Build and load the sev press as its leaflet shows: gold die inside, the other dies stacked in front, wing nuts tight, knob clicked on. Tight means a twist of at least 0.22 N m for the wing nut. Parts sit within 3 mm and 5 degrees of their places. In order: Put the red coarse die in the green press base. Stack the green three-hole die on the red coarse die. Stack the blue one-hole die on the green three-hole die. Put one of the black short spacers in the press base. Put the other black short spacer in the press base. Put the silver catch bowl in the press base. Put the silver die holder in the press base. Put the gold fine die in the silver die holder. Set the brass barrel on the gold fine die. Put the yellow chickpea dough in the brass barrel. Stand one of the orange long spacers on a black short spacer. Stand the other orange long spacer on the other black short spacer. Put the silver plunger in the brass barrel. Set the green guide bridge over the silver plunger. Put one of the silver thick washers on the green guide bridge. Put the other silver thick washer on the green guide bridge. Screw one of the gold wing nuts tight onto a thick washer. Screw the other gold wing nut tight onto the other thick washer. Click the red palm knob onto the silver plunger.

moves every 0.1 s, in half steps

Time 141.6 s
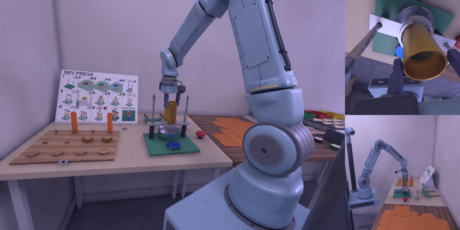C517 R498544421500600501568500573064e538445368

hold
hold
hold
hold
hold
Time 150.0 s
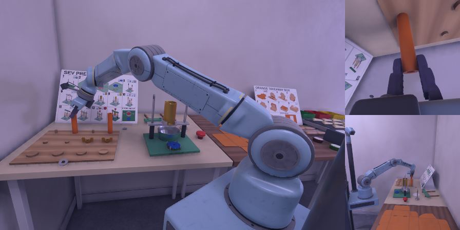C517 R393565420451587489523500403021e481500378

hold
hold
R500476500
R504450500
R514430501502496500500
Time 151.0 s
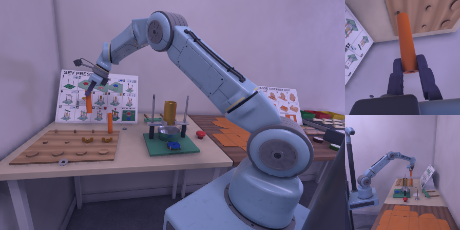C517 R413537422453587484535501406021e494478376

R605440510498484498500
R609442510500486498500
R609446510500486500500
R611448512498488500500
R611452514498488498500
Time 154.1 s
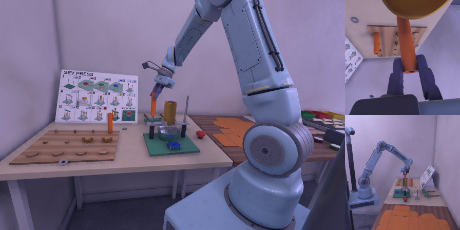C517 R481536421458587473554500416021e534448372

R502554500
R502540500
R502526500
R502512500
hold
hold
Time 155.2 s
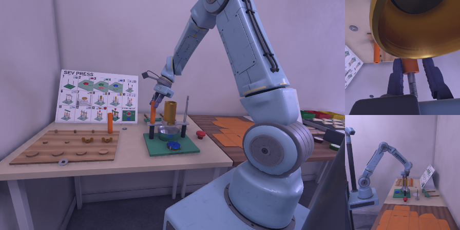C517 R481544421458587474554501416029e532451376

hold
R500486500
R498468502
R498446502
R500438502
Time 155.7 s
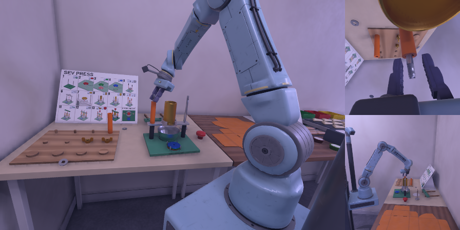C517 R480536422458587474554501416029e533450374

R498438500
R494448500
R476464501500500498500
R456482502504498496500
R430508506509494489500
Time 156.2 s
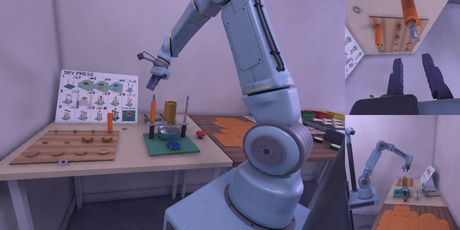C517 R476526422460588474554500416029e533448370

R410528509515492481503
R402548511521490475500
R405562515524486471500
R409570519526486468500
R409574521526486466500
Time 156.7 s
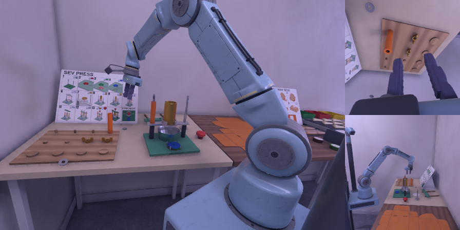C517 R448541426487599491564501423032e510461373

R411568519521488473500
R415562519515490479500
R431548514
R450536509
R476518505
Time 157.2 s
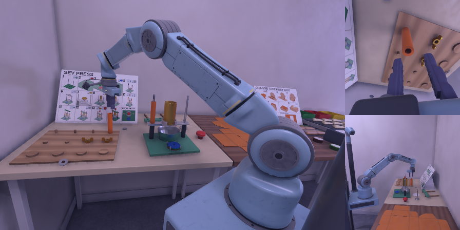C517 R431553429500600500569500427032e490483376

R492506502
hold
hold
R500518500502500500497
R502534500
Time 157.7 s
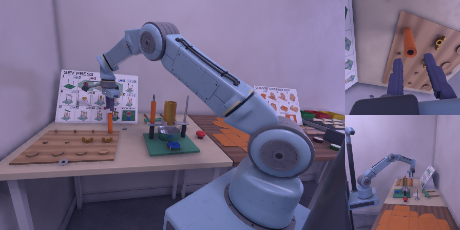C517 R430556429500600500569500427029e489485376

R502538500
R502532500
R500532500
R500530498
R502518498
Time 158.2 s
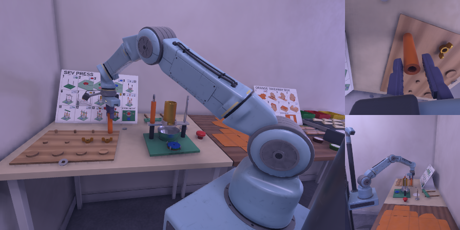C517 R430565429500600500569500427029e487487377

R502504498
hold
hold
R500500500500500500486
hold
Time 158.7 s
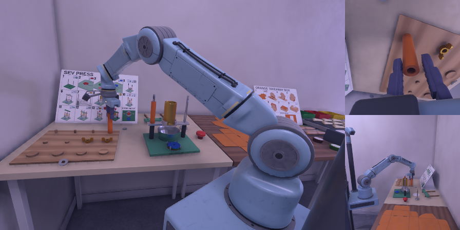C517 R430565429500600500569501427024e487487377

hold
hold
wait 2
R500500500500500500490
hold
hold
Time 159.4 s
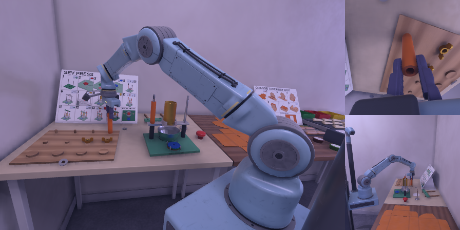C517 R430565429500600500569501427020e487487377

hold
hold
R500476500
R502450500
R512430501
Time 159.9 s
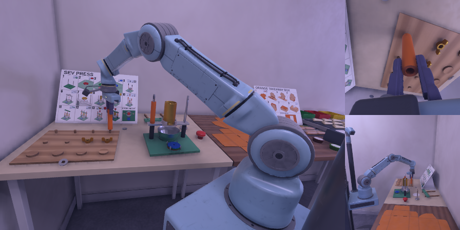C517 R431558429500600501569501427020e488485376

R528424504500498500500
R555420509500496500500
R575418514500494500500
R587424517
R595432517500498498500
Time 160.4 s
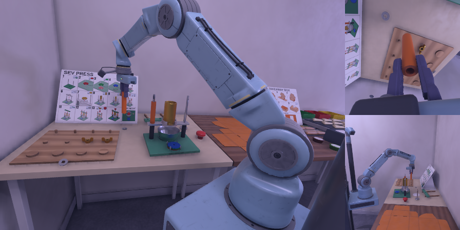C517 R449537432499600501571501430020e501469374

R599438516
R601440518
R605444518498498500500
R605448516
R605450514
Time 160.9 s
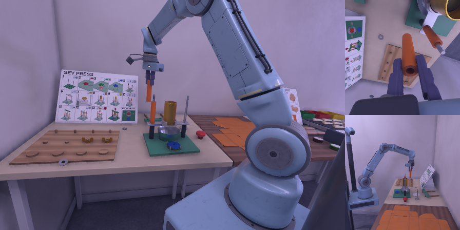C517 R476522437499600500572501431020e519454370

R607450512
R609452510
R607456506
R606460504
R598466500500498500500
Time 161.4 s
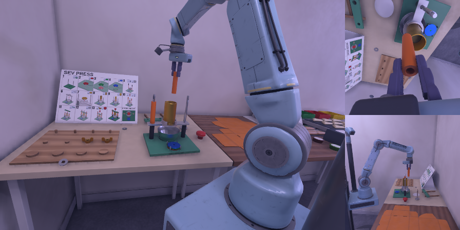C517 R506510439500600500572500431020e536445365

R576478496500496498500
R550490495500496498500
R526498497
R514500499
R504500500
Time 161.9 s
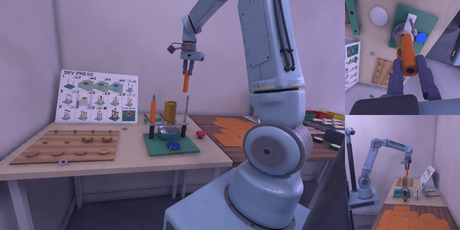C517 R516508438500600500574500432020e542442362

hold
hold
R511506487
R521510475502500500500
R521512477
R511516487
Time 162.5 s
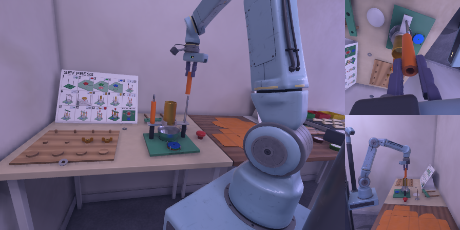C517 R519510434500600501574501432020e545441358

R504522496
R500526498
R500542500
R500556500
R500566500
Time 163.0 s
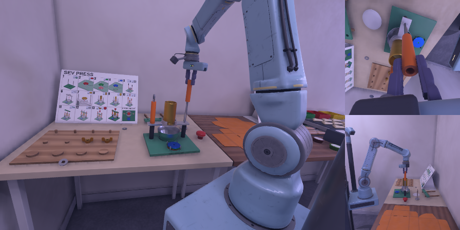C517 R520518434500600501574500432020e544441360

R500570498
R500570500
R502568500
R502564500
R502554498
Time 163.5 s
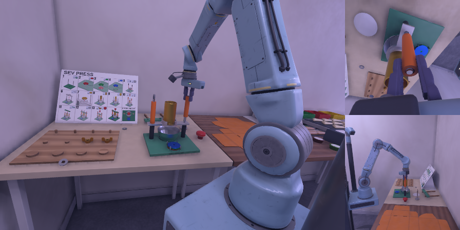C517 R519538434500600501574501432020e539445366

R500538498
R500524498500500500500
R500512498
R500504498
hold
hold
R500500500
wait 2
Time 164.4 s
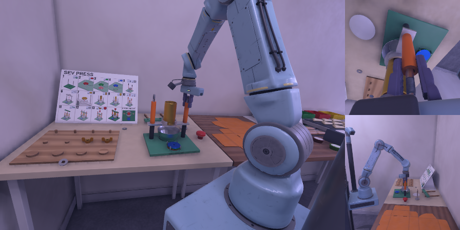C517 R519544434500600501574501432020e537446369

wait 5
R500500500500500500510
R500500500500500500509
hold
hold
hold
hold
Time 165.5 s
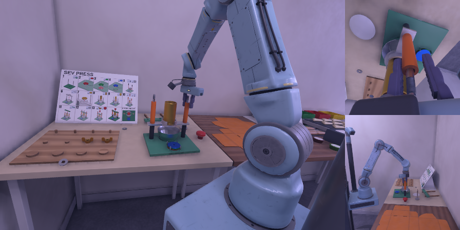C517 R519544434500600501574501432029e537446369

R500486500
R498468500
R498446500
R498436500
R500438502
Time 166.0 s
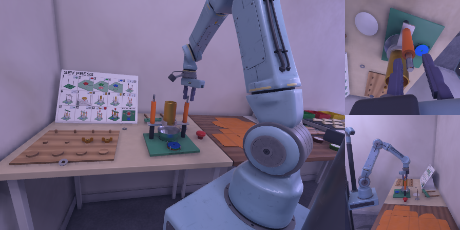C517 R519534434500600501574501432029e540444365

R502450508500498500500
R507472526500494500500
R511494547498490500494
R508526574498488500500
R503552588500486500500
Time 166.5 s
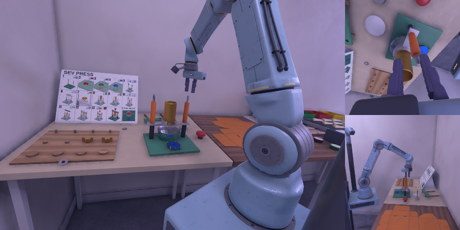C517 R521529444500600500578500437023e539446371

R495574584500484500500
R490582575500482500500
R489572557500486500500
R490552541
R495528520502498502500
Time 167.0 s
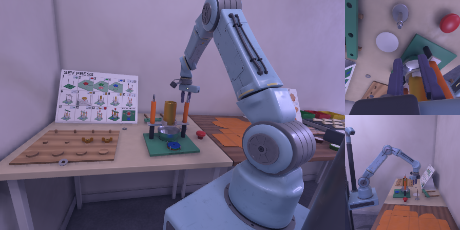C517 R519547461500600499585499447023e533460390

hold
hold
hold
R509516516
R518534529500500498500
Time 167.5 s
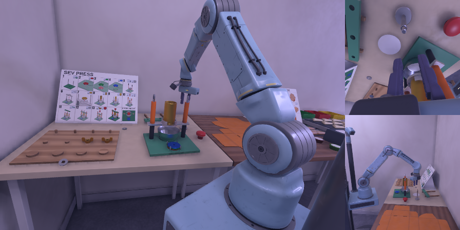C517 R519549463500600500585501448023e533461392

R520542533
R515538525
R511534513502500500500
R504534504
R500532500
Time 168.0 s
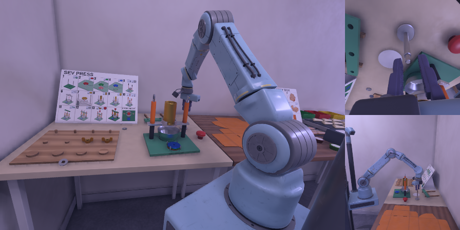C517 R523560469501600501585500448023e533467399

R500532500
R500532500
R502530500
R504518500
hold
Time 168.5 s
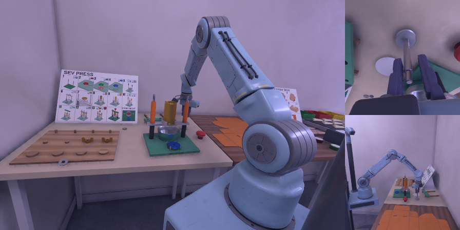C517 R523567469501600501585500448023e532470402

hold
R500500500500500500484
hold
hold
hold
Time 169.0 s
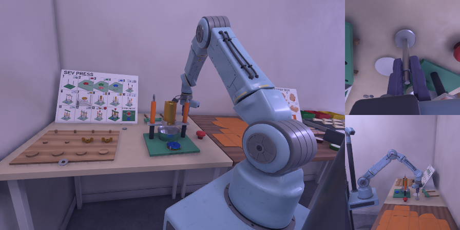C517 R523567469501600501585500448012e532470401

hold
hold
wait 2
R498476498
R496448492
R491418482
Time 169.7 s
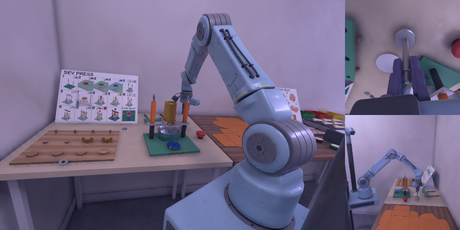C517 R523562468501600501585500448011e532468399

R484402473500498500500
R478394463
R473392455500498500500
R471394448500496500500
R471400444
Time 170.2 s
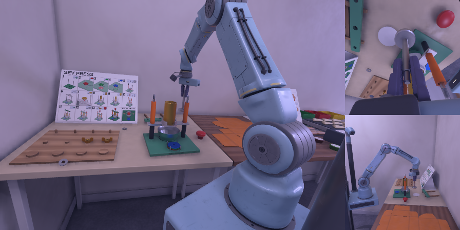C517 R517535457501600501586500449011e534454383

R468406436500496500500
R464416428
R461430416498496500500
R461446406498496500500
R464472400500496500500
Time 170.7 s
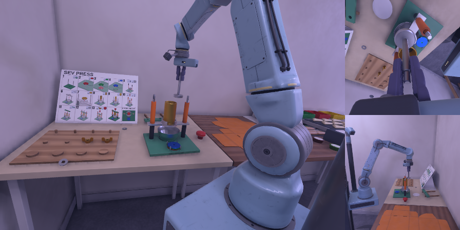C517 R508514437501600501588500452011e539444364

R470494402500496500500
R480510425
R489516453
R495514476
R497506488
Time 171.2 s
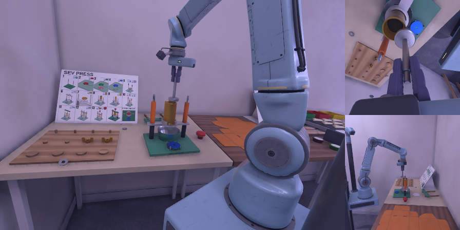C517 R503516420500600501589500454011e544440353

hold
hold
hold
R495504518
R492508537
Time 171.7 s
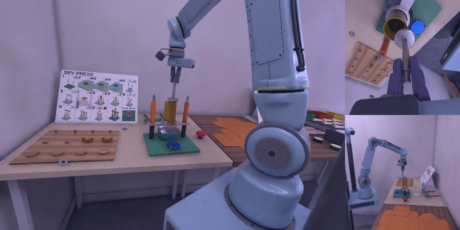C517 R502517422500600501589500454011e543440354

R490512539
R494510528
R497512514
R498518506
R500520500
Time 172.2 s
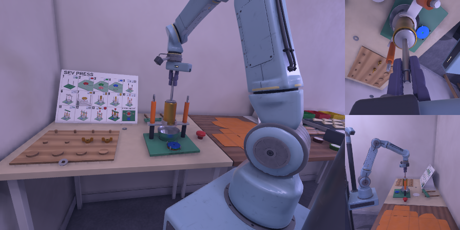C517 R501521427500600501589500454011e538442359

R500520500
R502520500
R500520500
R500522500
R500520500
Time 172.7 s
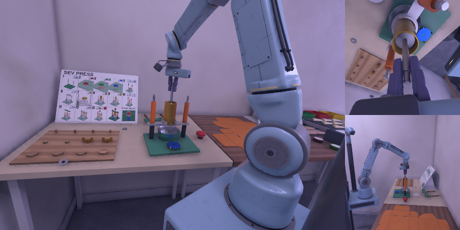C517 R501527427500600501589500454011e537443361

R502510500
hold
hold
R500500500
R500500500500500500510
R500500500500500500507
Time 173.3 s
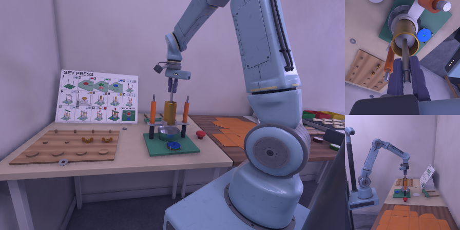C517 R501528427500600501589500454013e537444361

hold
hold
hold
hold
hold
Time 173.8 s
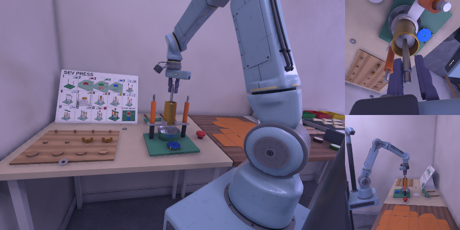C517 R501528427500600501589500454018e537444361

hold
R498484500
R496468500
R498452500
R500446502
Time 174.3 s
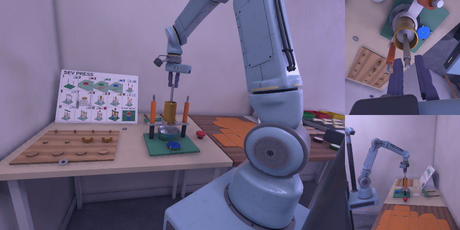C517 R500520427500600501589500454018e538443360

R503456510
R503476524
R507498552498506504500
R508516574496512508523
R503542592493520512500
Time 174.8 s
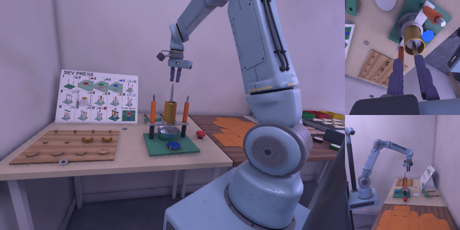C517 R502517437497600500586502450019e536445366

R496562598491526515500
R490576599489528517500
R487582595489530519500
R485586593487532521500
R483586593485532519500
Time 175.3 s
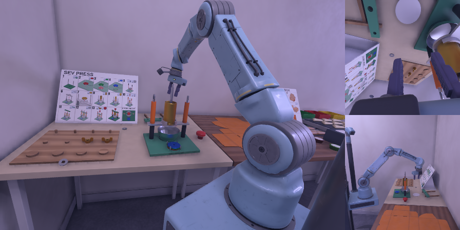C517 R499539465479597490567507426041e530462392

R483586593483532517500
R485584591483530517500
R487582587485526515500
R486576579487522513500
R488562563489518511500
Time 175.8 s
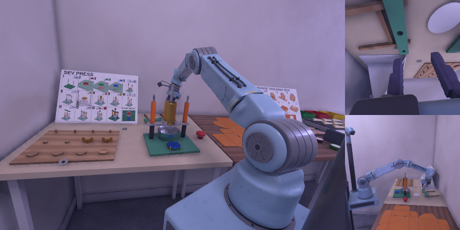C517 R495560488464592483547502412041e530493417

R493544546490514509500
R495522524496508506500
hold
hold
R498500500
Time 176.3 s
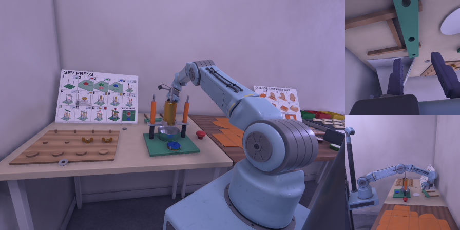C517 R494565492460590482543501410041e532504423

R498504500500500500497
R490518497500500500497
R481538491
R475550487498500498500
R475552485
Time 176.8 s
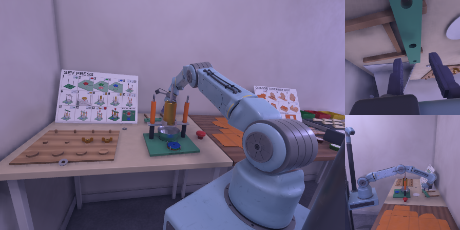C517 R490573490461590482543500410038e530507423

R481548489
R488538493
R496530496
R500528498
R500516498
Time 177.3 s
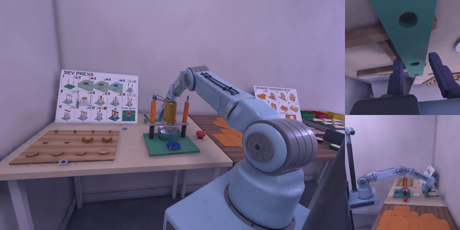C517 R488582489461590481543500410038e528511423

R502506498
hold
hold
hold
R500500500500500500486
hold
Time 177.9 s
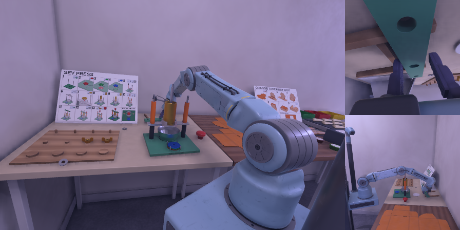C517 R488583489461590482543500410038e528511423

hold
hold
hold
hold
R500500500500500500490
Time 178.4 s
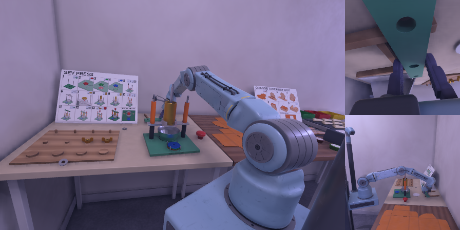C517 R488583489461590482543500410032e528511423

hold
hold
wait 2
R500476498
R502450494500502500500
R507422480
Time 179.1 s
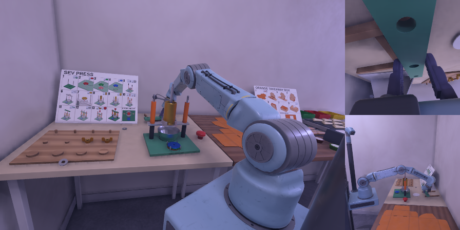C517 R488578488461590482542500409032e528507422

R516406467500504500500
R521396453500506500500
R523396445500506500500
R523400439498506500500
R525402439498506500500
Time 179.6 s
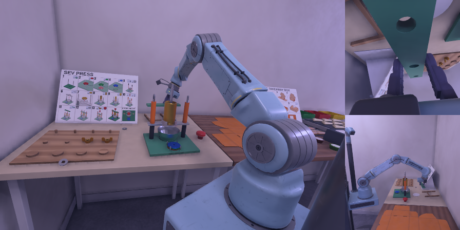C517 R493553476460590484538501407032e530479409

R529404438
R528404434500502500500
R528408432
R528406428498502500500
R528412426498502500500
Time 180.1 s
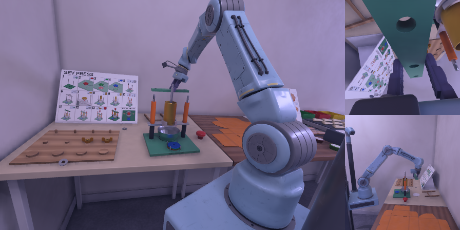C517 R501529458460590486535501406032e537457389

R526418420498502500500
R525430410500502500500
R523442405500504500500
R516462401498504500500
R515482405498504500500
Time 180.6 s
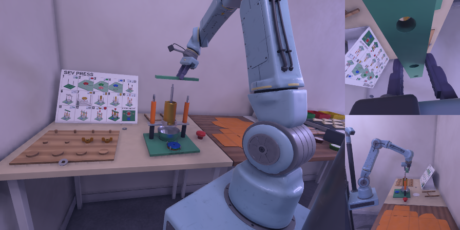C517 R507513434459590487532501405032e547442365

R512502427
R512510455
R507512480
R503504490
hold
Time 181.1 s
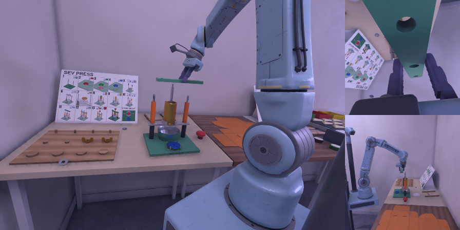C517 R510515422459590488531501405032e551439355

R500498500
hold
R500498498498502502500
hold
R502496500
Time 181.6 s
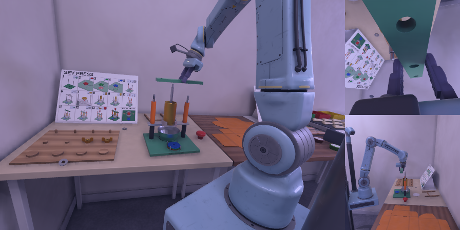C517 R510515422458590487530501405032e551439355

R500496504
R489500515
R476502527
R470504534500498500500
R472504532
